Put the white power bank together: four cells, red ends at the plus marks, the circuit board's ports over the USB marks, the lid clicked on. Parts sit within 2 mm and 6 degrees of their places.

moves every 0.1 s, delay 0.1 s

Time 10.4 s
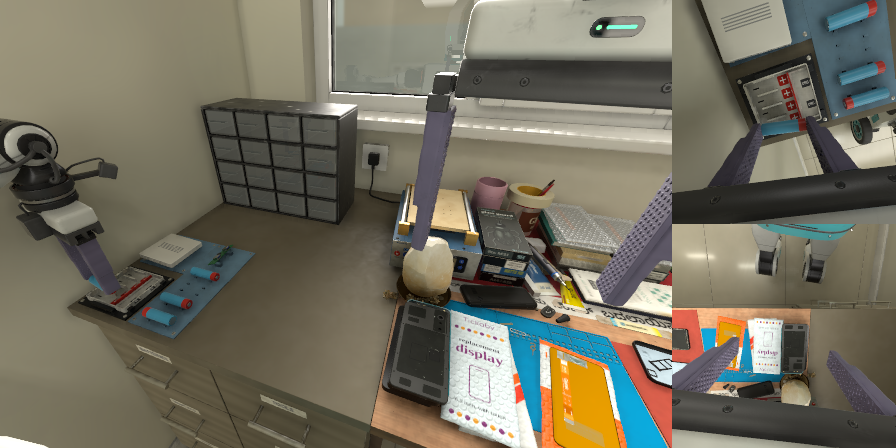C533 R535539294500600500411500546128e582485238 L386596347497600501590503456064e371551277

L497504500500492501500
L500501500500498500500
hold
hold
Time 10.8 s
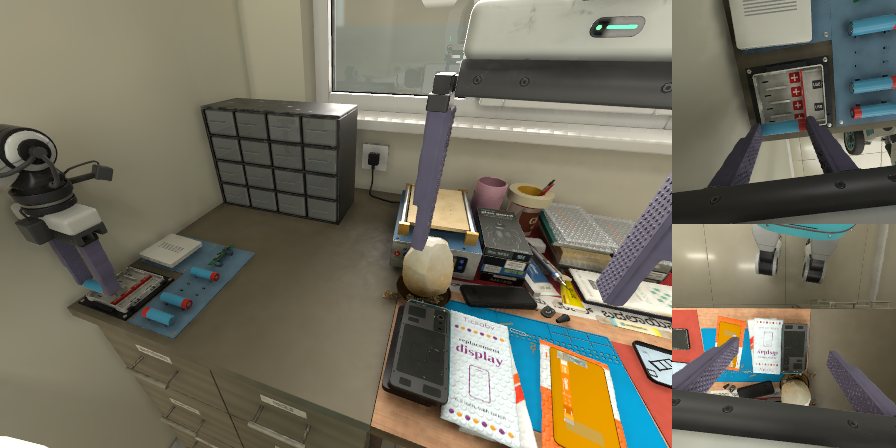C533 R535539294500600500411500546128e582485238 L385597347496600501594504467064e371552276

L500505500
L500511500
L500513500
L500511500
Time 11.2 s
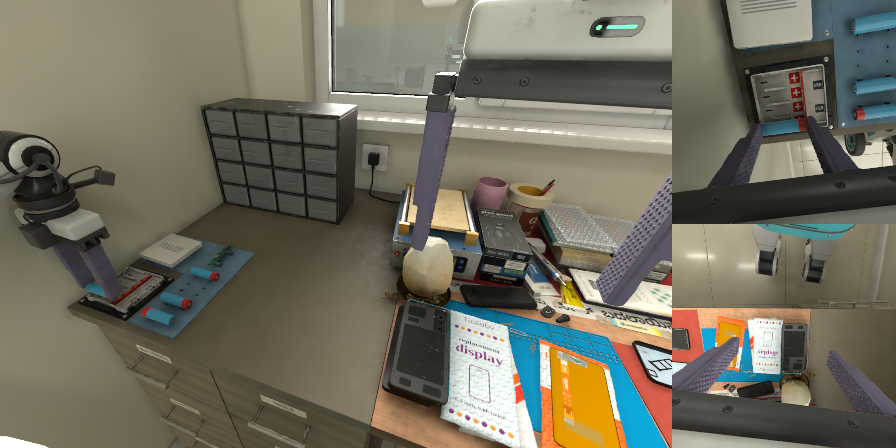C533 R535539294500600500411500546128e582485238 L385600347496600501594504466064e371552276

L500509500
L500509500500499499511
L500506500
L500500500
